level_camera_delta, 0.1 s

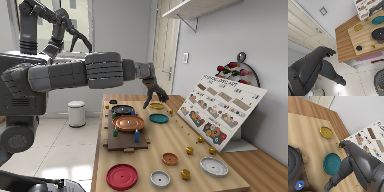R 70 276 800, 1 100 2, 63 -2 78, 96, tips 15 -31 112, 21 124 111, 4 125 113, -12 125 110, -30 121 88. L -413 24 1061, 0 100 0, -89 0 -46, 96, tips 15 12 123, 21 -106 124, 4 -106 125, -13 -107 122, -28 -104 102. Base. Camera 372, 2 27 96, 100 -7 0

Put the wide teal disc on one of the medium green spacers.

R532520494501489499500t500500500m500500500r500499500l500500500 L501500500500500500500 B500500500
